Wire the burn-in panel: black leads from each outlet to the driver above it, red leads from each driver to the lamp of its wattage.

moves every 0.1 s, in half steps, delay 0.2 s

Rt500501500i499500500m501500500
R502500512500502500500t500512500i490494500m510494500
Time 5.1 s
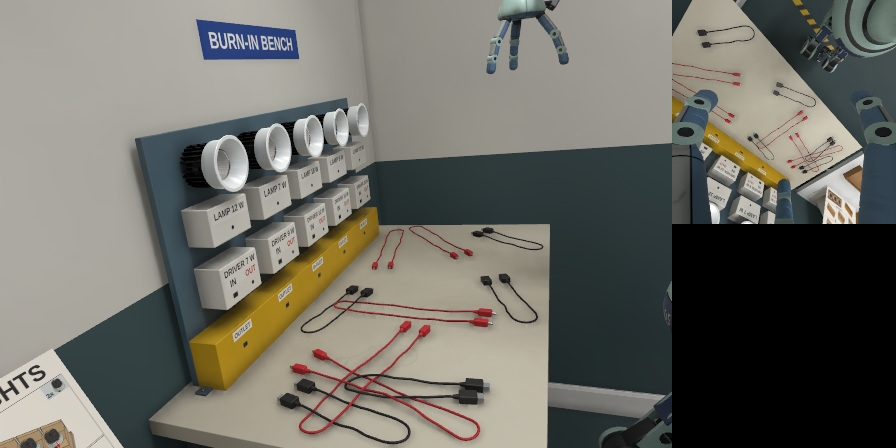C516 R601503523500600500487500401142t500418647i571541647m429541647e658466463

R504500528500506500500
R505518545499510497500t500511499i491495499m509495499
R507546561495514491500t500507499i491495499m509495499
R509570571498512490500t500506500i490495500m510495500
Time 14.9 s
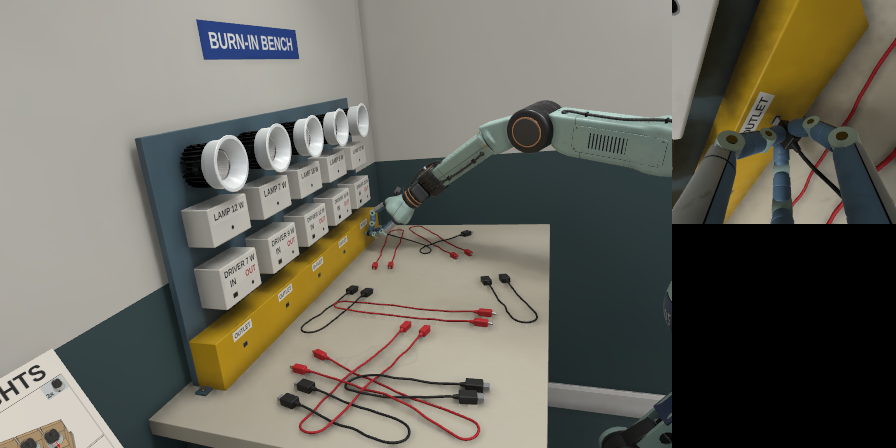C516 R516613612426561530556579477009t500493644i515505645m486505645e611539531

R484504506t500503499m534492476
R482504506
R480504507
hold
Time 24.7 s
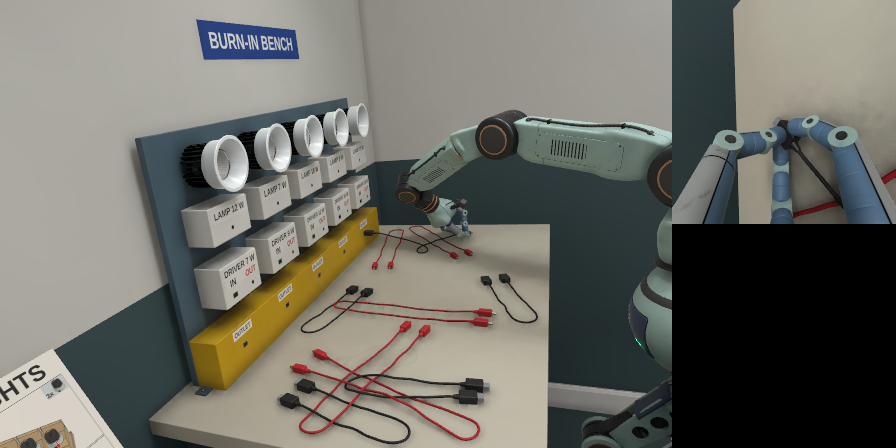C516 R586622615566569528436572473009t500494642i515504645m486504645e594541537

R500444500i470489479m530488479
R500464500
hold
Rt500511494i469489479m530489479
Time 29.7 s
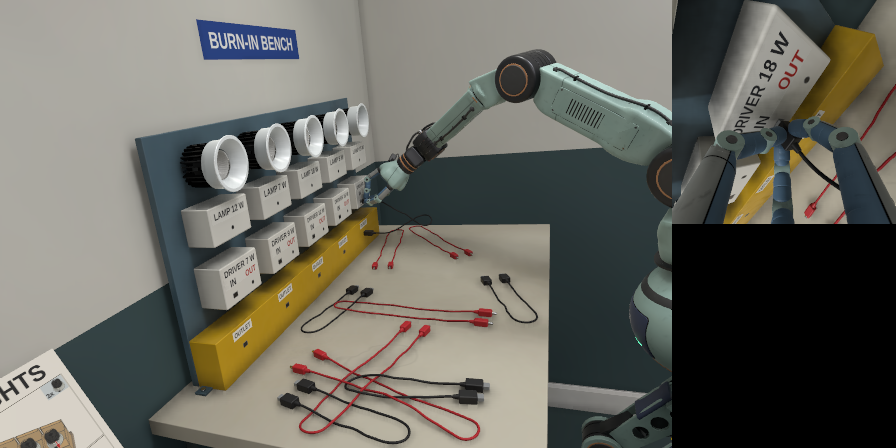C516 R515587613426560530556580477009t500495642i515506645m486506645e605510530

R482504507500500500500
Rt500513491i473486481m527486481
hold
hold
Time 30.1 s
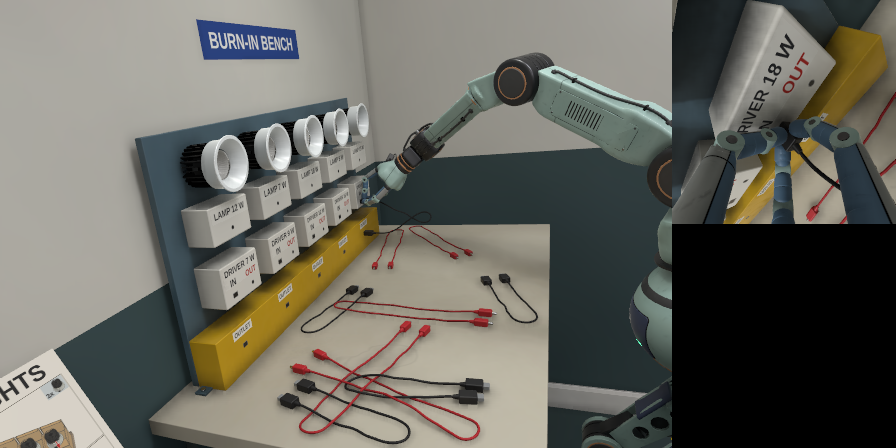C516 R514587614426561530556579477009t500495642i515507644m486507645e604511530

Rm528487481
R490506504t500511493i472487482
R497504503i472487481
R503502499t500509495i477489486m523489486
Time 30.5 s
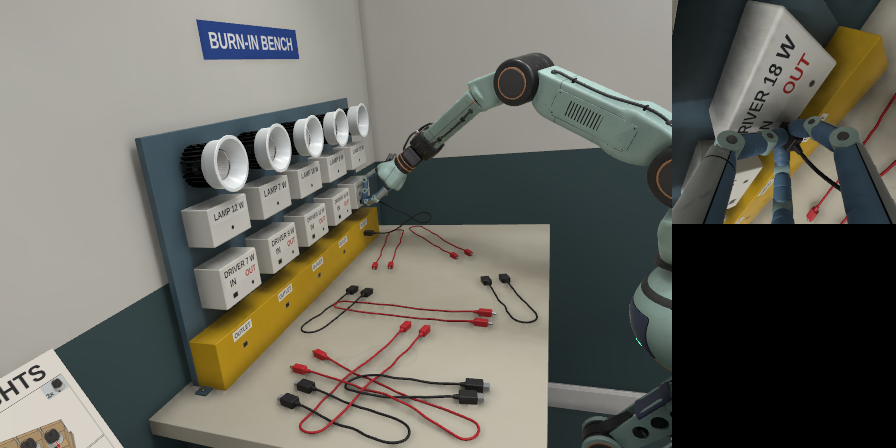C516 R513587614426561530556580477008t500496641i515506644m485506645e604512530

R503502499t500504498i490496496m510496496
Rt500500499i500501500m500501500
Rt500498499i502502500m498502500
R500502500
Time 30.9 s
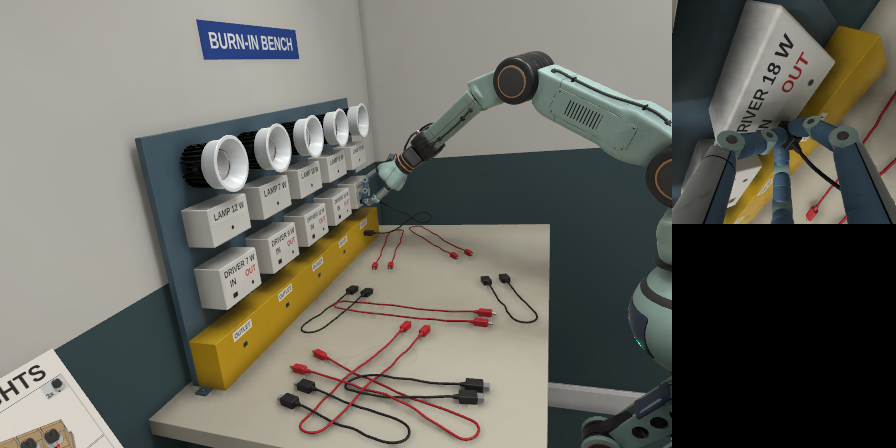C516 R514587613426560530556580477009t500495642i516505645m485505645e604511530

hold
Rt500495501i503503500m497503500
R505498498t500486504i506506501m494506501
R510494496t500482505
R518490494t500487504i502503501m498503501
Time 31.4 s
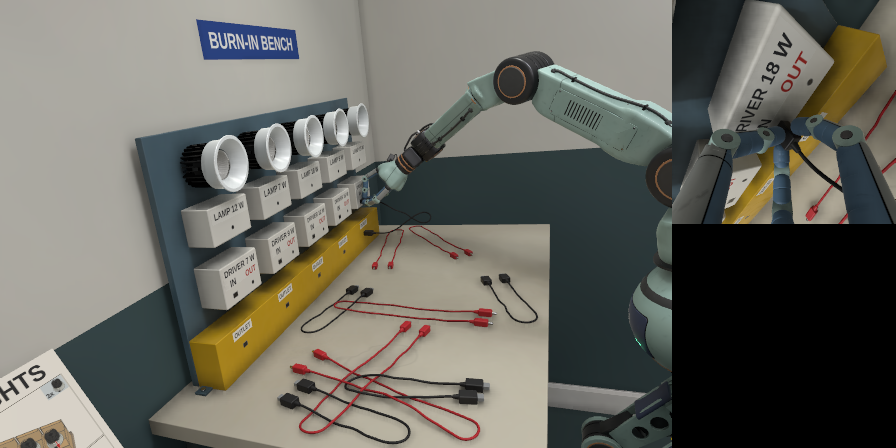C516 R514587613426560530556580477015t500492641i518507645m482507645e604511530

R524488490t500494502
R534482486
R543480481t500499500i500501500m500501500
R545482467497500497500
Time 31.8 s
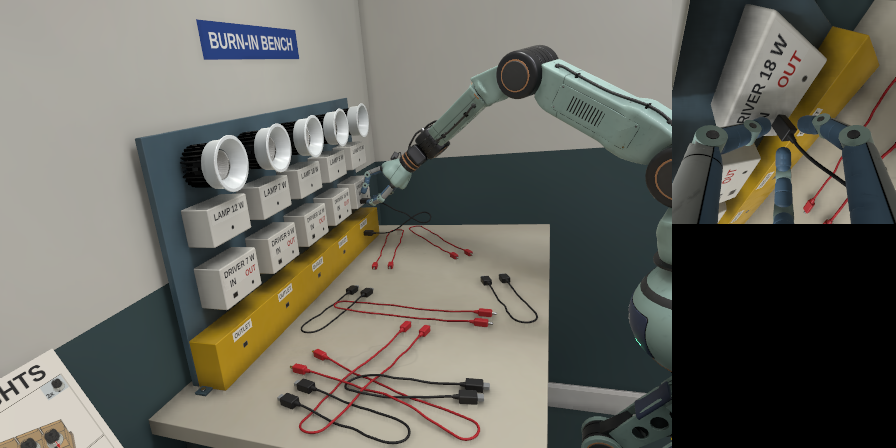C516 R518585612426560530556580477034t500475646i522512646m478512646e606507529

R540490452492504494500
R519506439488522493500
R498524434488540493500
R483534437489552491500
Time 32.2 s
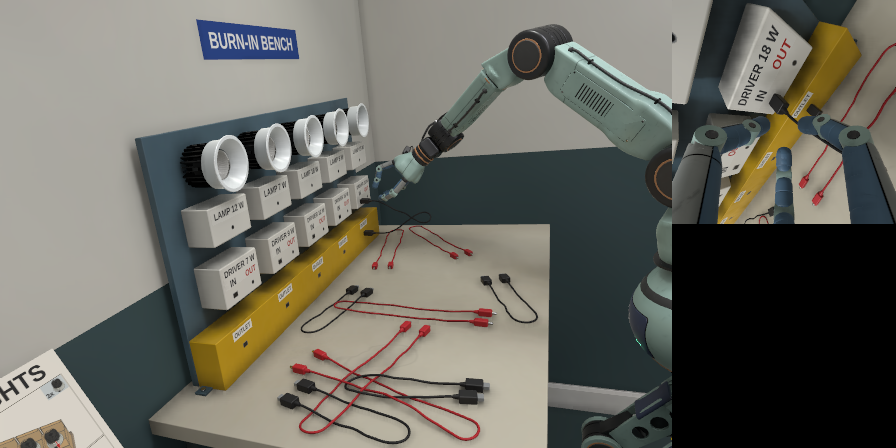C516 R527582605428562530556578474035t500475646i522513646m478513646e611497523

R480534444491558490500
R480532450495562491500
R480534455499564493500
R478536460500564494500
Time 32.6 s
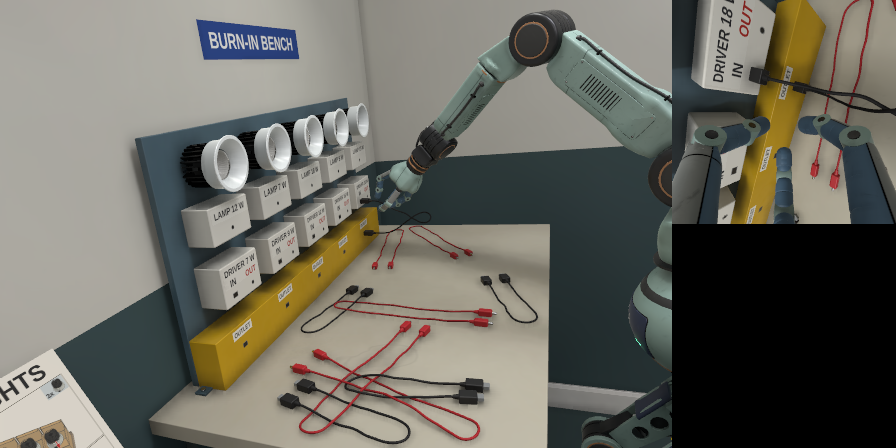C516 R525588592445569548547572449035t500475646i522513646m478513646e606492511

R476534464502562496500
R475534466502562496500
R476536468500562496500
R479540472499556497500
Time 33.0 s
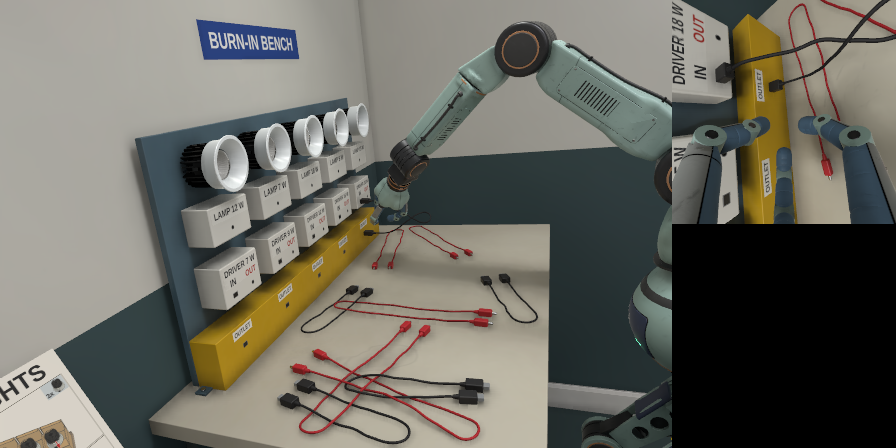C516 R521595585475570566521571433035t500475646i522513646m478513646e594497505

R484540476498548499500
R488536482498538499500
R492536488498528499500
R494530493498516499500
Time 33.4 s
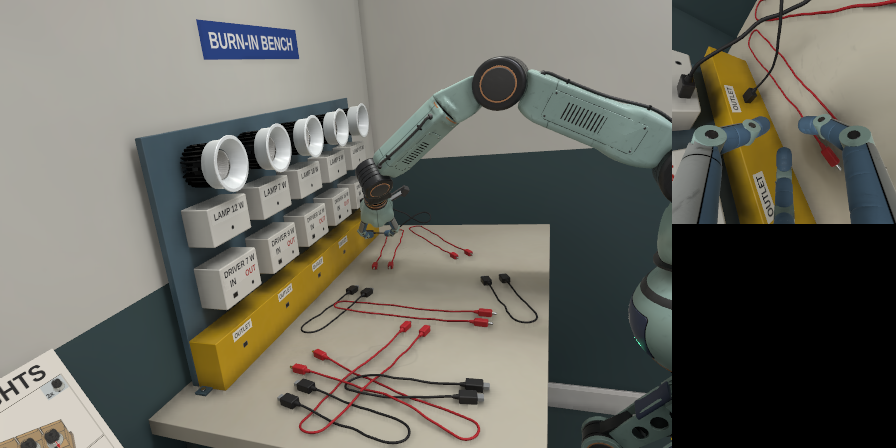C516 R518602579503571570496570429035t500475646i522513646m478513646e581513503

R496522498498508499500
R498512499
hold
hold
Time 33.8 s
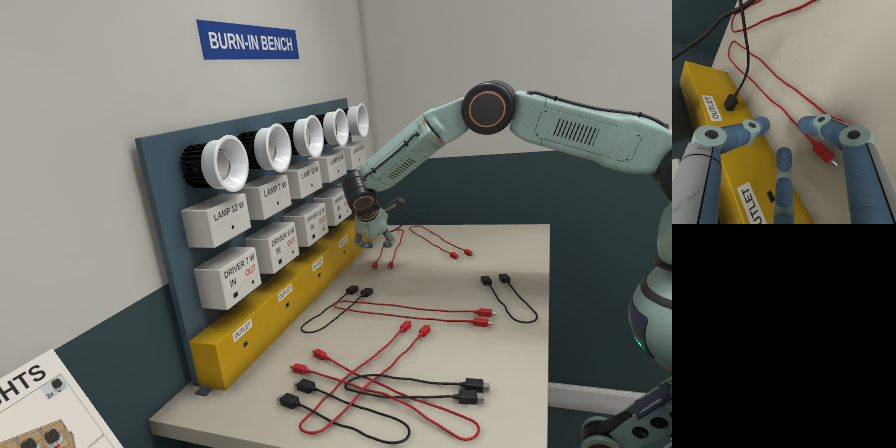C516 R517609577516572567483569430035t500475646i522513646m478513646e576522503

hold
R500528504
R501552507
R500550506
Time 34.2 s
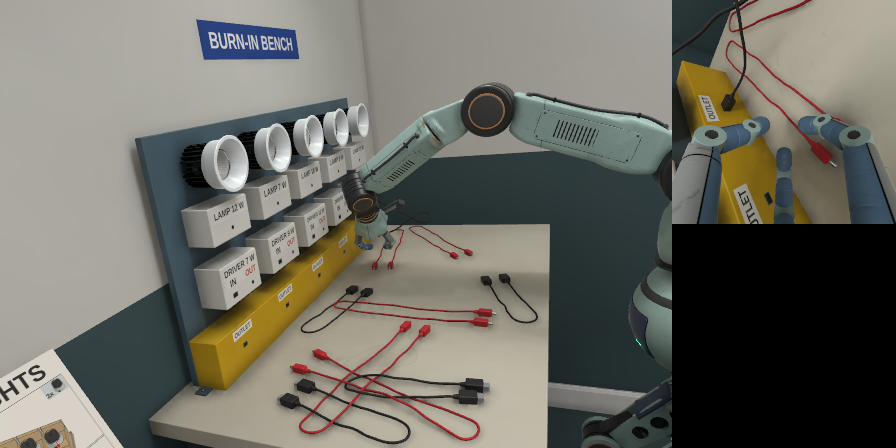C516 R517610577516572567483569430035t500475646i522513646m478513646e576523503

R499534502
R500522500
R500514500
R500514500i499503501
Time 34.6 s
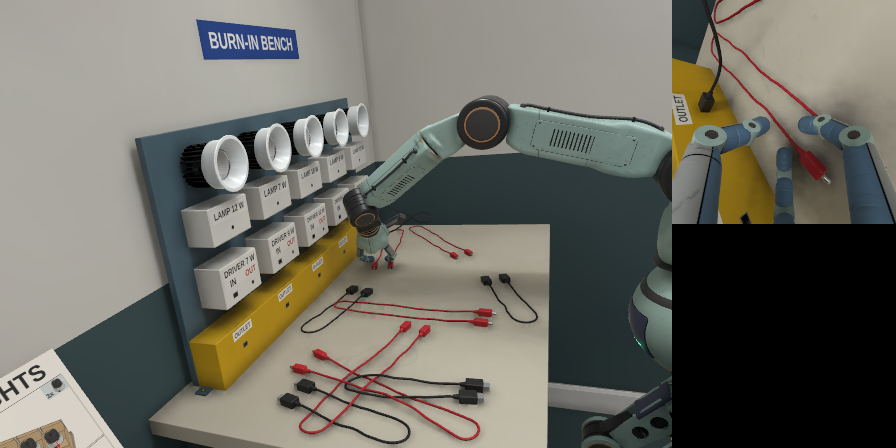C516 R517620578517572567483569430035t500475646i522511646m478513646e574529505

R502514501i500505502
R508512501502498501500i501506502
R514510502502496501500
R523510501502494501500i503509503
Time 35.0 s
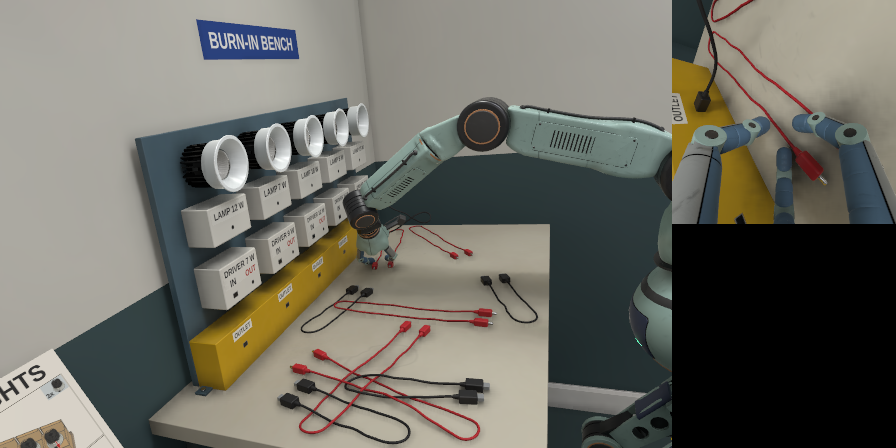C516 R517620577517572567483569430033t500475646i521506645m478513646e574530505

R533508499502490501500i505511503
R544506495502488501500i504511503
R549502492501486503500i503510502
R551502493500486500500i505510502
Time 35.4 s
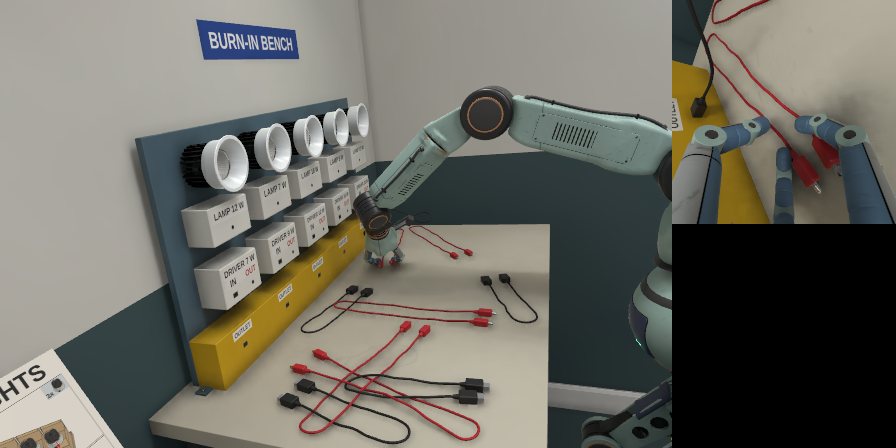C516 R523621577513572568487570429033t500475646i520510646m478513646e576524505

R552504494500486500500m500500501
R552504494500486500500i507509503
R553504492500486500500i509508503
R552504494500486500500i510508504
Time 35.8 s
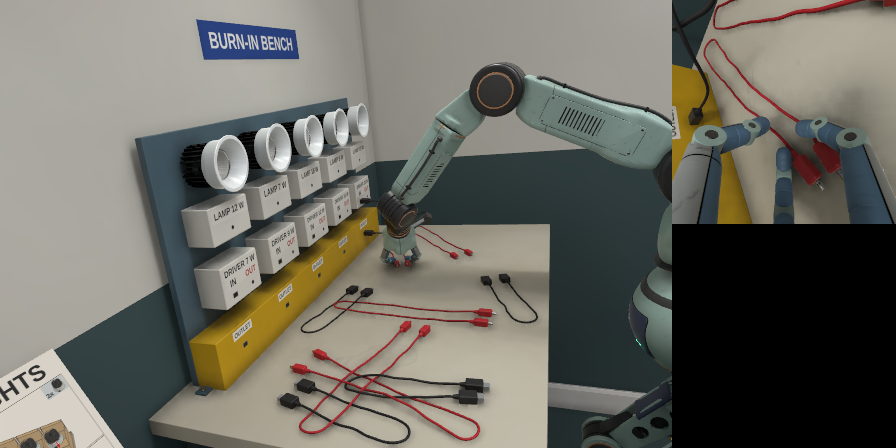C516 R533621575505571570495570429033t500475646i518512645m478513647e581514504

R552504494498486499500i510508504
R552504494498486499500i511508504
R548502494500486500500m500501499
R528492496i511509503
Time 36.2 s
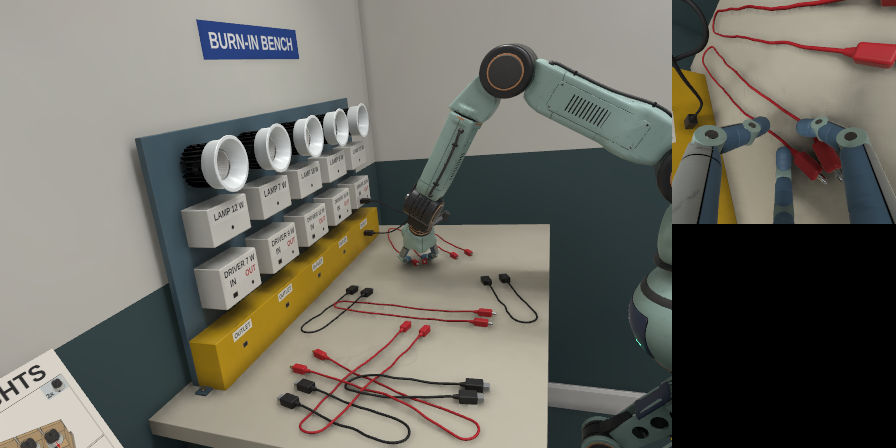C516 R542621574498572570501570428033t500475646i519513646m478512647e587505505

R503476499
R491450501
R493432501i498497499
R497452501i494493498
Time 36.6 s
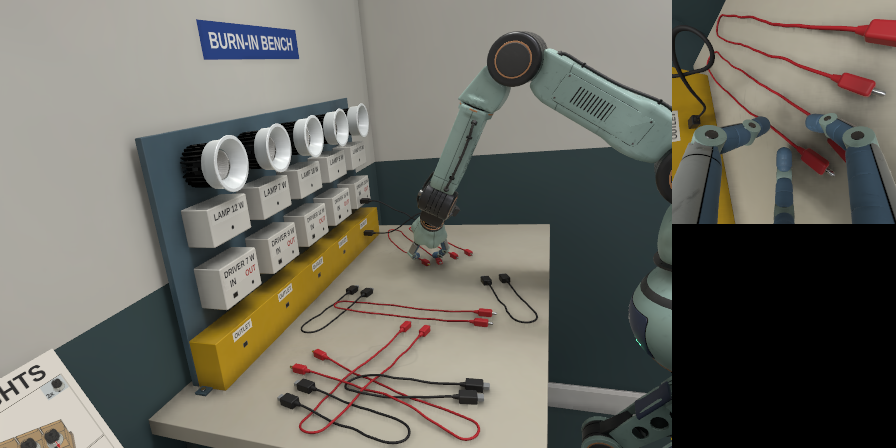C516 R548617573494572569506570428041t500475646i529520649m478513646e591500504

R500484500i493493498
hold
hold
R505480489
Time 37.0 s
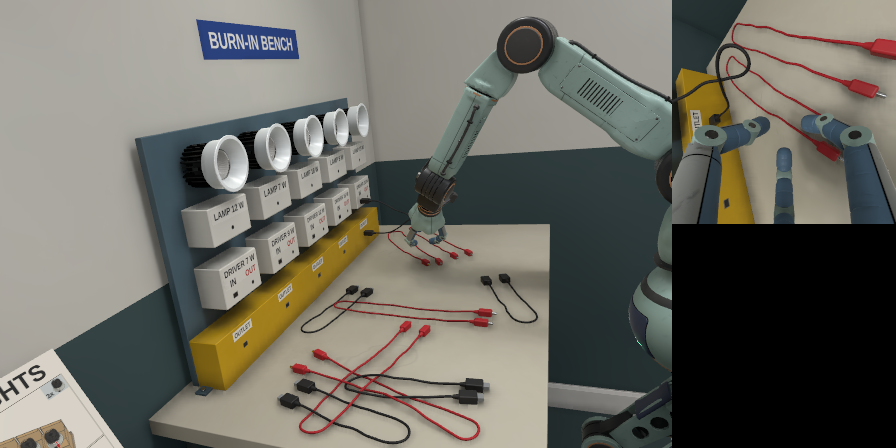C516 R547609573494572569506570428038t500475646i525515647m478513646e595495502

R513462475501502503500
R524460449501506507500
R536466424501510509500
R545476404500512506500
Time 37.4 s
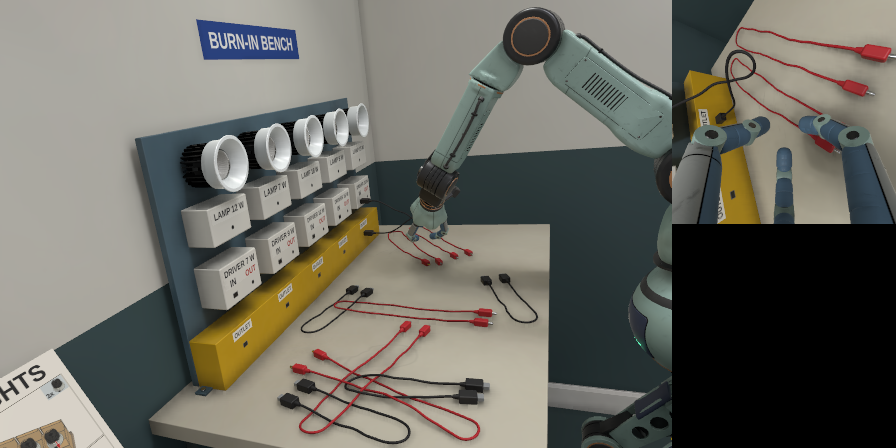C516 R548605570493571570505570429036t500475646i523514647m478513646e598491499

R550486391498514506500
R552496387498512504500
R552504387499510502500
R552512387500506500500
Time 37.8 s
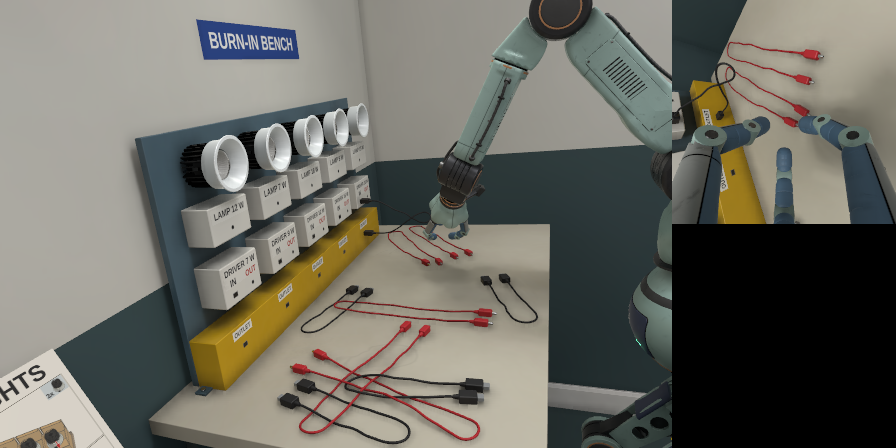C516 R559599547495571570493570429036t500475646i523513647m478513646e605482489

R551518389
R546524402502500496500
R540530415502496494500
R529536436502494490500
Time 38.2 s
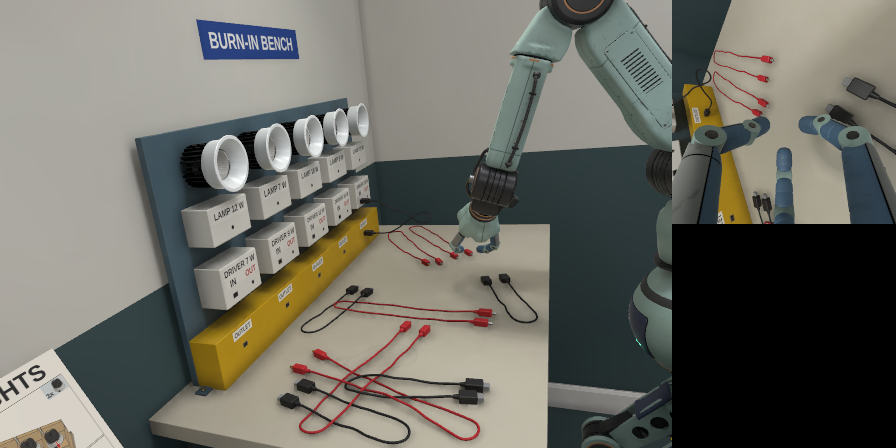C516 R569602523497570571491571430036t500475646i523513647m478513646e607478479

R521538457500496489500
R510532476499498491500
R505524489499498493500
R502514496
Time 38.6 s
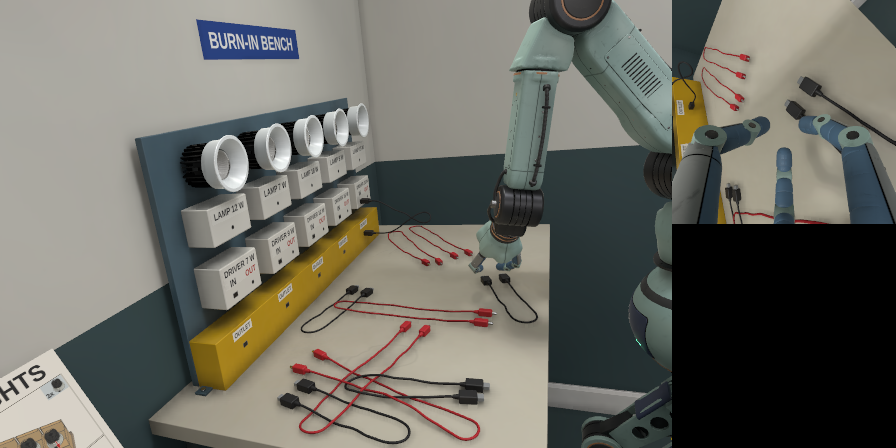C516 R575609511498569572498572431036t500475646i523513647m478513646e601482472

hold
hold
hold
R501504524
R502510546
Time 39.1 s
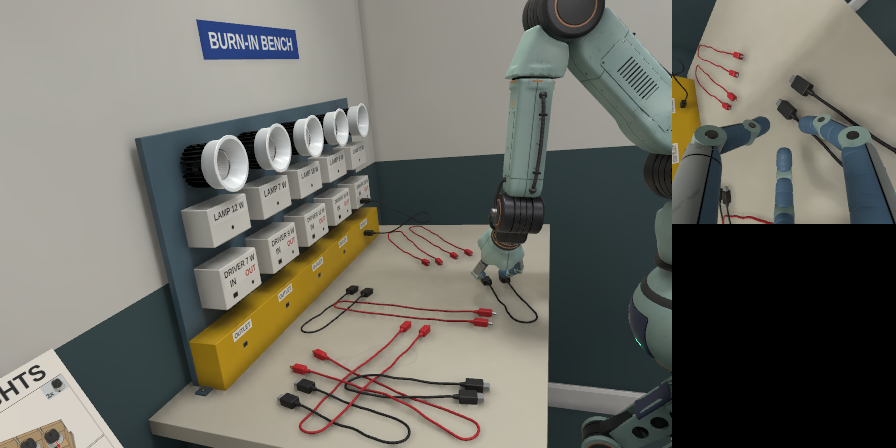C516 R576611510499570572500572430036t500475646i523513647m478513646e598484472

R504512556
R502512551
R503520529
R501530509
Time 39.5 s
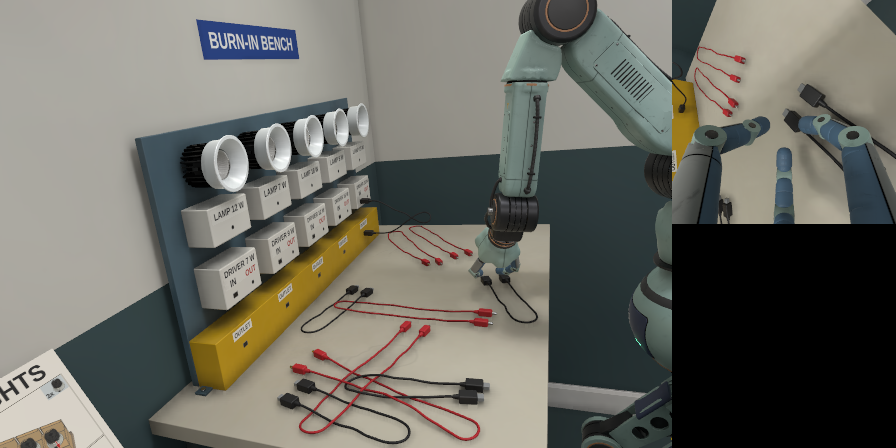C516 R576613518500570572500572430036t500475646i523513647m478513646e597485476

R500530500
R500526500
R500518500
R500514500t500504500i495497499m503498500
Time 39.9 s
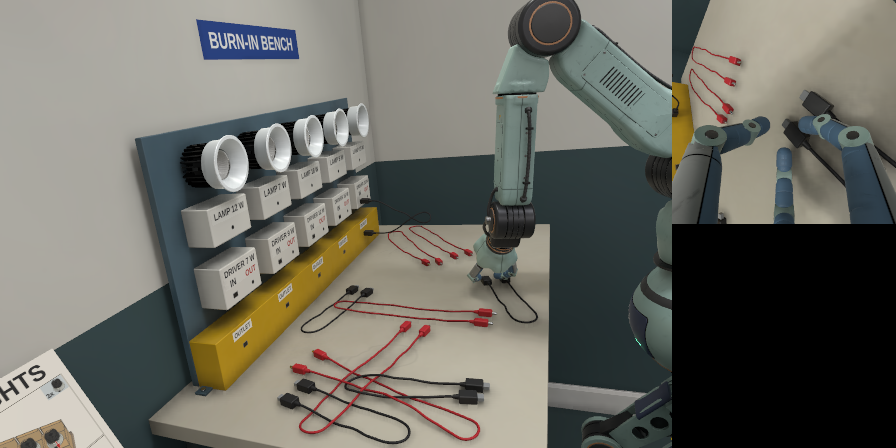C516 R576619522500570572500572430036t500475646i523513647m478513646e593489479

R500510500
R500508500t500504500i495498500
R500506500t500504500i496498500m503499500
R500506500t500504500i497499501m503500501
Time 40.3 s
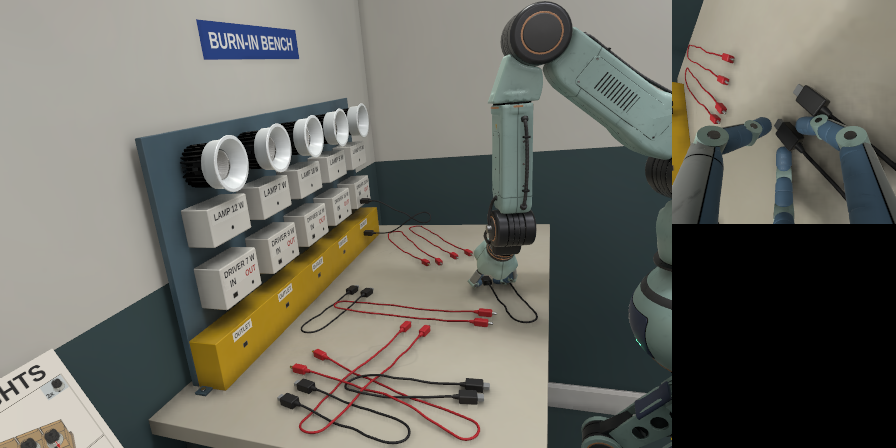C516 R576622522500570572500572430030t500477646i519511646m480511646e590492479

R500508500t500504500i496499500m503500501
R500510500t500504500i500502501m499503501
R499510502t500504501
R498510504t500504500
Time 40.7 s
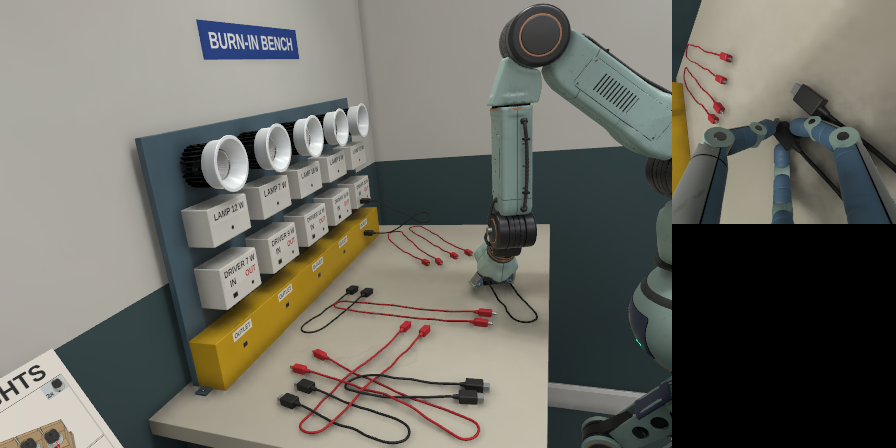C516 R576623522499570572500572430020t500482646i516506646m482507646e589493479

R498510504501500498500t500505500
Rt500504498i494502499m505503500
Rt500513493i483496492m516496494
Rt500521487i473490483m526491485
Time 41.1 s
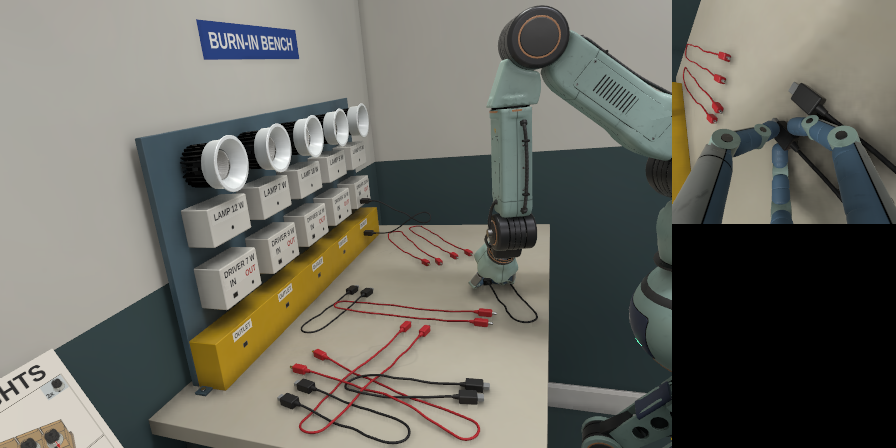C516 R576623521500569572500572431017t500486647i516504645m482505645e588494479

R499500502t500522486i471489481m527490483
R500490500i472489481
R500474500t500517489i471489480m527490482
R500456500t500512493i471488479m528489482
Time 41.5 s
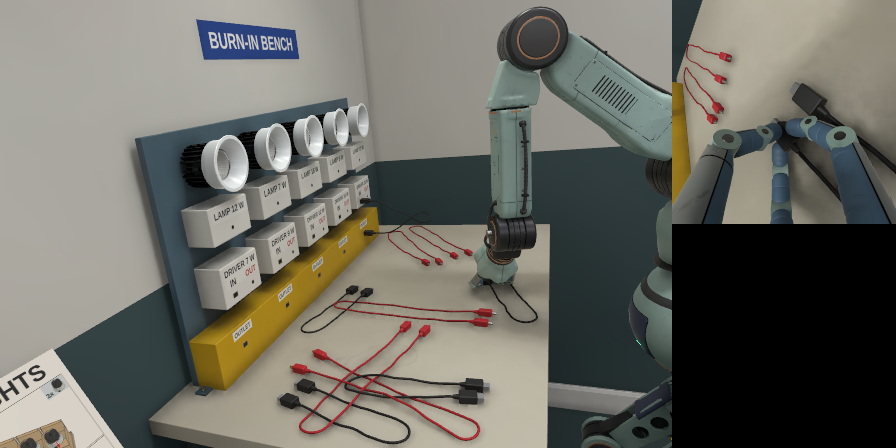C516 R576623522500569572500572431011t500491644i514503645m484504644e588494479

R502444501m528489481
R502442501
R500464500500502500500
Ri470488478
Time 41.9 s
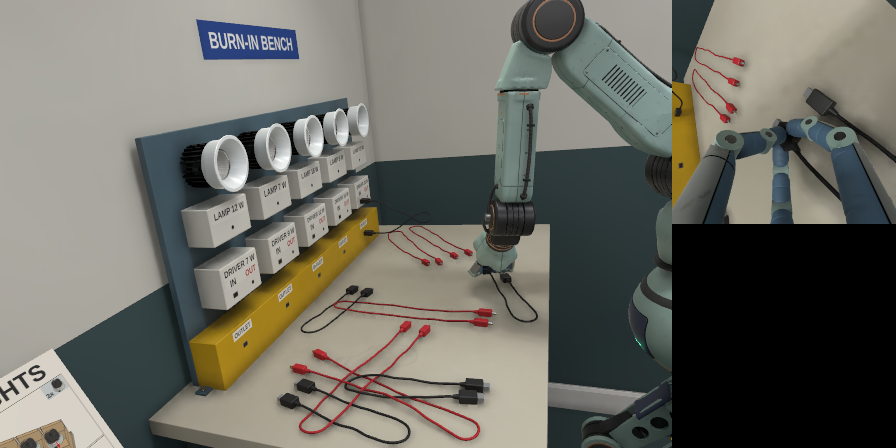C516 R576615522500569572500572431009t500494642i514504645m484505644e596486478

hold
R500500500t500511494i470489478m529490481
R499496502
R487482510501502507500
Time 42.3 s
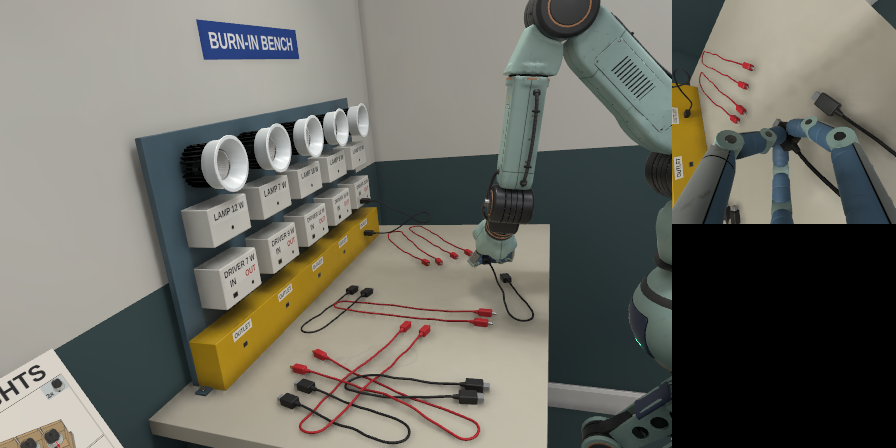C516 R576610522500570572500572430009t500494642i514504645m484505644e600483478

R474466521499504513500t500510494i469489478m530490480
R457458534493504512500
R443456548485500509500
R434466554478492501500
